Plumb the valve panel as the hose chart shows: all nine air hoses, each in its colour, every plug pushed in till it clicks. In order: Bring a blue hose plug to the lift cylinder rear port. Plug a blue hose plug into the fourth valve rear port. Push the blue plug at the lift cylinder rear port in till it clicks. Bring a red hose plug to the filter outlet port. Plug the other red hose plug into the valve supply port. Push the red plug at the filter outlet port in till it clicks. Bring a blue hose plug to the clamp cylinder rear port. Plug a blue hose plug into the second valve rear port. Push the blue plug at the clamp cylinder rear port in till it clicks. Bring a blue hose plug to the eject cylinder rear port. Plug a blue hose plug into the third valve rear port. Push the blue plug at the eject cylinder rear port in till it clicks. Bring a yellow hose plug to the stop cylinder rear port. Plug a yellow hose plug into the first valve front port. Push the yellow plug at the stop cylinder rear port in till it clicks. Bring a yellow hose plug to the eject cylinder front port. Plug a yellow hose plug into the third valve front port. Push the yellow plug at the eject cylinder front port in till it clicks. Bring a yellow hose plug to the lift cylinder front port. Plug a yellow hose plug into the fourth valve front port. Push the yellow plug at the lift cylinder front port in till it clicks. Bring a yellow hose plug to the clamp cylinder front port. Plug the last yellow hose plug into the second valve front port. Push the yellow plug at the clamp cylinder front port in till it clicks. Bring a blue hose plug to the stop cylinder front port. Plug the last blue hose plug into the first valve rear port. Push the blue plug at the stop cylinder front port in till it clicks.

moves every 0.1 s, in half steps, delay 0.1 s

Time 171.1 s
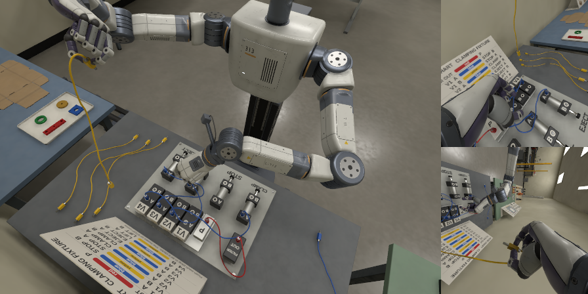C555 R432580359490562422599498485002t517534606i518558608m506545563r490543556l478542551e416608451 L478670344483594530587500549021t515478624i515428625m506456574r490460566l479461560e588640327

R584472528495472503500t501517490i503483488r500500499
R580472527495474503500t501516491m500500499
R571478522496476501500t501514493i503485490
R555482518498480500500t500509495i501489493
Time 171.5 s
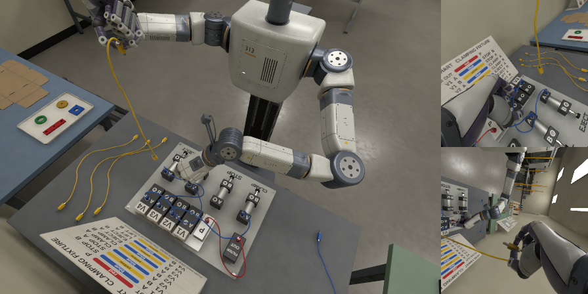C555 R450574365504559419600500505002t517535606i519558608m506545563r490543556l478542551e417606449 L478671344483594530587500549021t515478624i515428625m506456574r490460566l479461560e588640327

R536488513498486500500i502489493
R521492507498492500500
hold
hold
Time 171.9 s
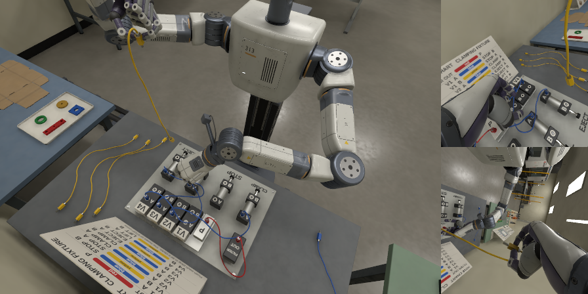C555 R459571368512558419599500515002t517534606i518558608m506545562r490543555l478542550e417606446 L478671344483594530587500549021t515478624i515428625m506456574r490460566l479461560e588640327

R500500500
hold
hold
hold
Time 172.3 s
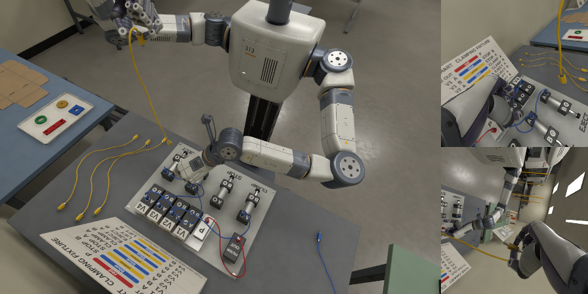C555 R459571368513557419599500516002t517534606i518558608m506545562r490543555l478542550e417606446 L478671344483594530587500549021t515478624i515428625m506456574r490460566l479461560e588640327

hold
hold
hold
L491502504502502499500
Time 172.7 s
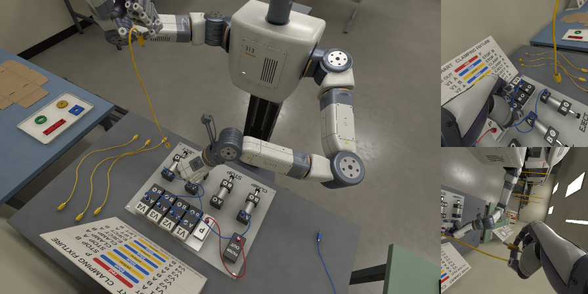C555 R459571368513557419599500516002t517534606i518558608m506545562r490543555l478542550e417606446 L478671344483594530587500549021t515478624i515428625m506456574r490460566l479461560e588640327

L480502507506508500500
L464504513510514501500
L452504517514518502500
L446506519516520500500e446502511
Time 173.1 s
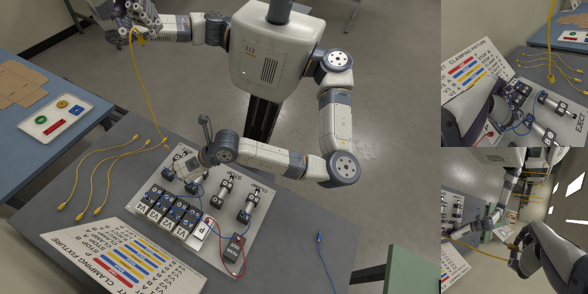C555 R459571368513557419599500516002t517534606i518558608m506545562r490543555l478542550e417606446 L474671345485593534590498544021t515478624i515428625m506456574r490460566l479461560e585641328

L446506519516520500500e443504514
L448506520516520500500e440504518
L449508520516518500500
L459506516512516501500
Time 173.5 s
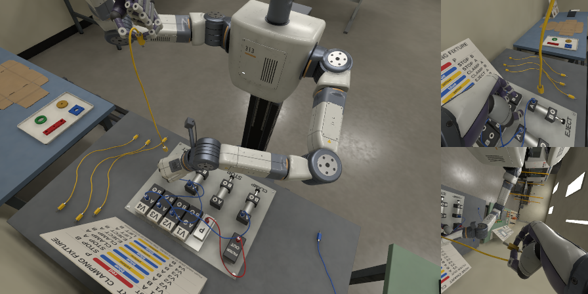C555 R459571368513557419599500516002t517534606i518558608m506545562r490543555l478542550e417606446 L463672350491588547595494530021t515478624i515428625m506456574r490460566l479461560e573642331

L470504511508510500500
L484500504504506501500
L495500503
hold
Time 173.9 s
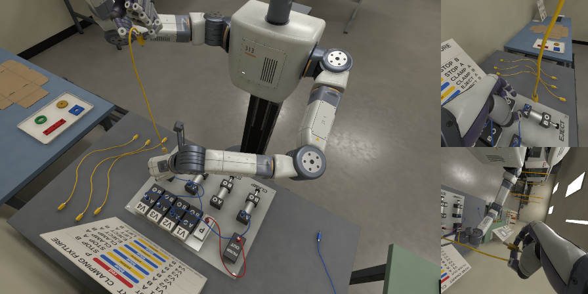C555 R459571368513557419599500516002t517534606i518558608m506545562r490543555l478542550e417606446 L457673353495585553597492522021t515478624i515428625m506456574r490460566l479461560e565643334

hold
hold
hold
hold
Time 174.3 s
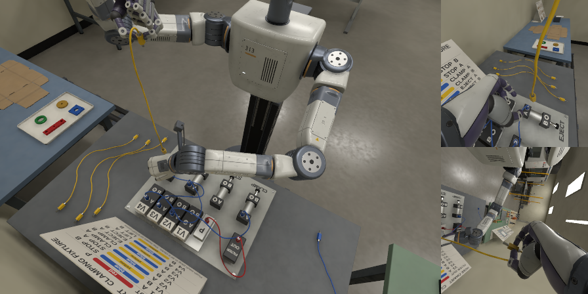C555 R459571368513557419599500516002t517534606i518558608m506545562r490543555l478542550e417606446 L457673353495585553597492521021t515478624i515428625m506456574r490460566l479461560e565643334

L500498502
L496498507
L494494517498500500500
L490494522496502499500
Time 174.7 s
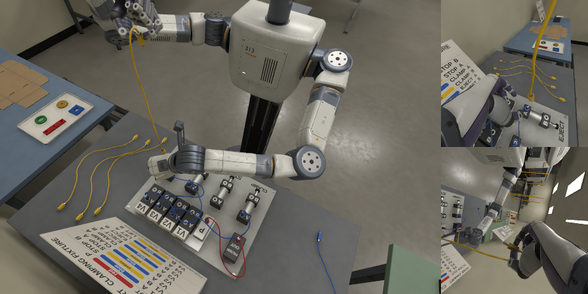C555 R459571368513557419599500516002t517534606i518558608m506545562r490543555l478542550e417606446 L457673353495585553597492521021t515478624i515428625m506456574r490460566l479461560e564643334

L489492526496502499500
L489492526
L493492521498502500500
L495496513
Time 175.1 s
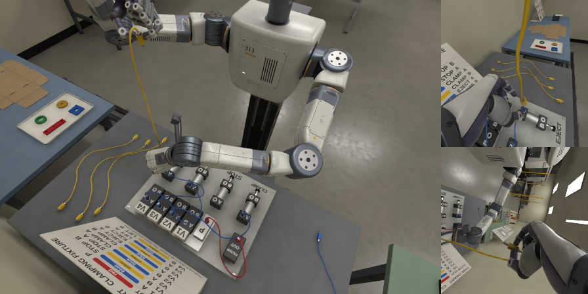C555 R459571368513557419599500516002t517534606i518558608m506545562r490543555l478542550e417606446 L455671358496586552597492521021t515478624i515428625m506456574r490460566l479461560e562642335

hold
hold
L500498500
hold
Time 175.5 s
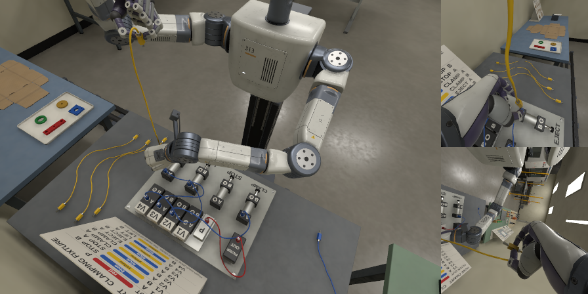C555 R459571368513557419599500516002t517534606i518558608m506545562r490543555l478542550e417606446 L454671360497586551598492520021t515478624i515428625m506456574r490460566l479461560e561641335

hold
Rt499508497 Lt501496500i500505500
Rt499507497i502490493
Ri502491494 L500500500500500502500t500496501i500505500
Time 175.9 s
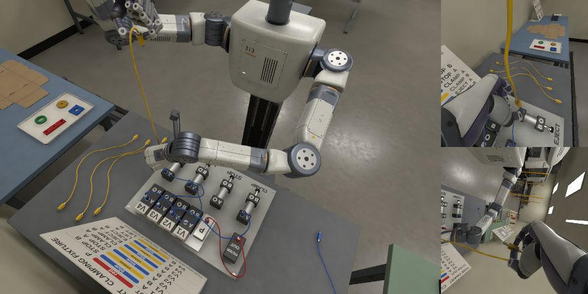C555 R459571368513557419599500516002t517534606i518558608m506545562r490543555l478542550e417606446 L454670360496586551598492520019t515477624i515429625m506456574r490460566l479461560e561641335

Rt500507497 L500500502499500504500t500497501i500505500
Rt500506497 L500498502501500504500t500496500i500505500
Lt500494500i500505500
Ri501492495 Lt500495500i501506500
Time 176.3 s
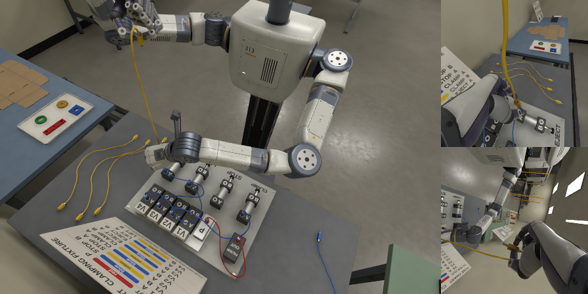C555 R459571368513557419599500516003t517534606i519558607m506545562r490543555l478542550e417606446 L454670360495586551598494520011t515472625i515436626m506456574r490460566l479461560e562642335

Lt500495500i501506500
Lt500495500i501506500
Lt500495498i500506498
Lt501483494i502516493m500500498r500500497l500499498
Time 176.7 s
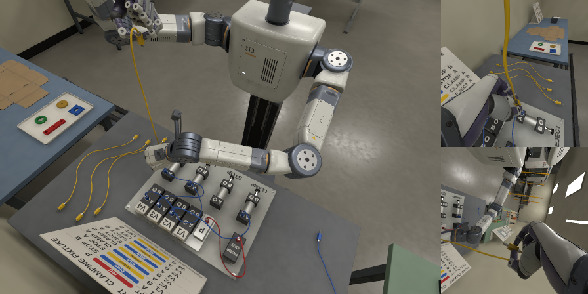C555 R459571368513557419599500516003t517534606i518558607m506545562r490543555l478542550e417606446 L454670360494586551598494520004t515468625i516441626m506456574r490460566l479461560e562642335

R500502500 L500502498t503473488i505526487m500500497l501500497
R498510500500502500500 L506504493498502501500t504469486i506528485m500500497r500500497l501500497
R496522499502506500500 L510506484i506529486m500500497r500500497l501500497
R494542499502510500500e492520533 L520510472496500501500t504471487i506529485m500500497r500500497
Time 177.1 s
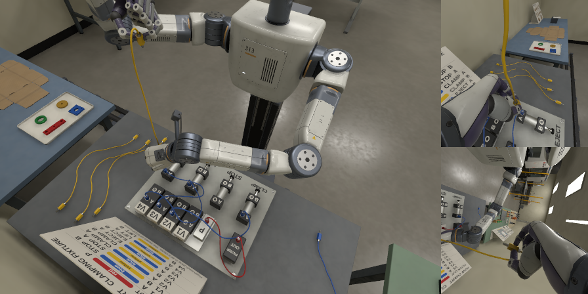C555 R459572368513557419599500515003t517534606i518558607m506545562r490543555l478542550e417606447 L454670360494586551598495520001t515465624i516443625m506456572r490460563l479461557e562642335

R492560498502514500500 L529514460494500500500m500500497r500500497l500500498
R486578498502518499500 L538518448490502499500m500500497r500500497l500500498
R484588498502522499500 L543520437489504501500e541498484
R484596498504524499500 L544524433489502501500m500500497r500499497l500499498
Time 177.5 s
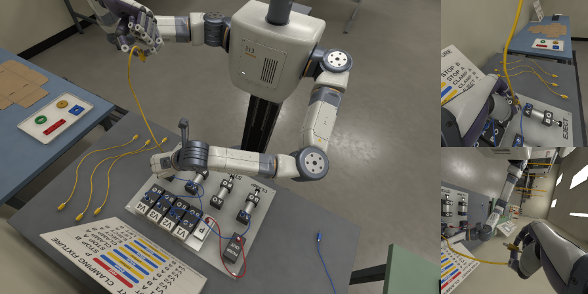C555 R457583368505559419600499506003t517534606i518558607m506545562r490543555l478542550e415612455 L460673352494588547598496519001t515465624i516443625m506456568r490460560l479461554e568643333

R484598498504524499500 L546526431489502501500
R484598498504524499500 L548524434489502501500m500500497l500499498
R484598498504524499500e504520567 L546526433487502501500r499499499l500499499
R484598496504524499500 L540528442490502499500
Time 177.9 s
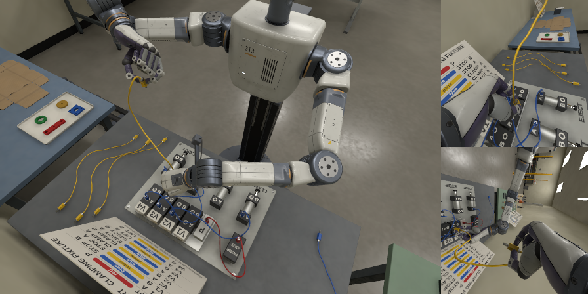C555 R453603367492561421599499489003t517534606i518558607m506545562r490543555l478542550e415620468 L469678338494591540598499518001t515465624i516443625m506456565r491459557l479460552e577644330

R484598498504524501500 L536532447492502500500m500499499r499498499l500499499
R484600498504524499500 L529538460
R484596496502524499500t501507497m500500501 L521544468496502499500
R483596496502524499500t501506497 L515548475498500500500
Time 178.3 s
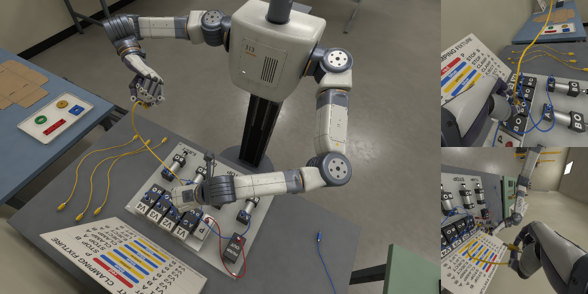C555 R449624367479563426596499472003t517534606i518558607m506545562r490543555l478542550e416623479 L476685327494594535599500517001t515465624i516443625m507455563r490457556l478458551e583646330

R482598497504524499500t501508496i502491494 L513548483
R484598496504522499500t500507497i502492495 L510544486
R484594496504522501500t500509496i502490494 L507536487
R486584497502520500500t501508496i502491494m500500499 L506528491
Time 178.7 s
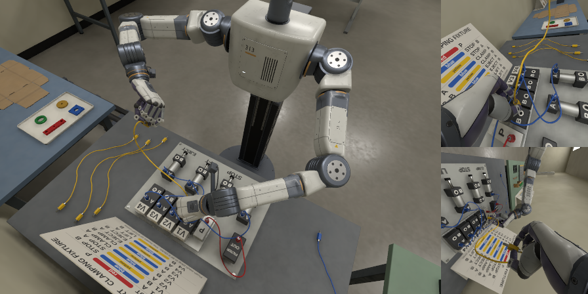C555 R445644366467565432590499456003t517534606i519558607m506545563r490543555l478542550e418626485 L479694323494594534599500517001t515465624i516443625m507455563r490457556l478458551e585650331

R488570497502518500500t501509496i502490494 L503518495
R492550498502514500500t501510495i502489493 Lt504470487i506530485
R496534499t500509496i501490494
R498516500500504500500t500506497i501493496
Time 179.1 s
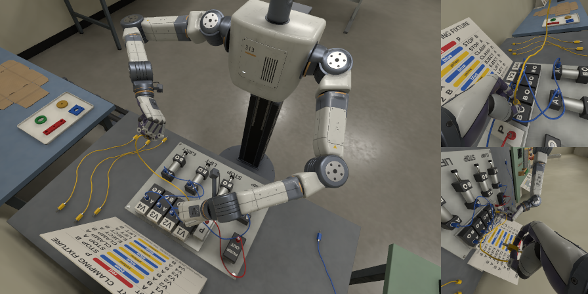C555 R442659366459566438583500445003t517534606i519558607m506545562r490543555l478542550e418630485 L480699321494594534599500517001t515465624i516443625m507455563r490457556l478458551e585652332

hold
hold
hold
L502508500500500502500
